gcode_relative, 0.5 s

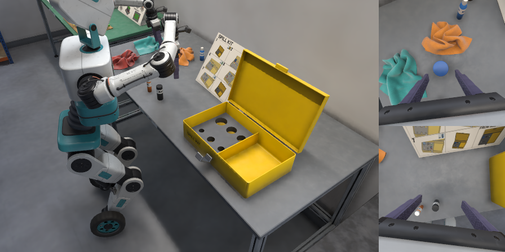R 440 25 185, 0 0 -100, 0 -100 0, 128. L 448 489 116, 17 2 -98, 12 -99 0, 85. Base. Camera 174 -1337 994, 19 73 -65, 97 -25 -1

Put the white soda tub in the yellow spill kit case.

T2 G91 G1 X10.2 Y3.8 Z-7.2 A-0.2 B-1.1 C0.6 S84.9
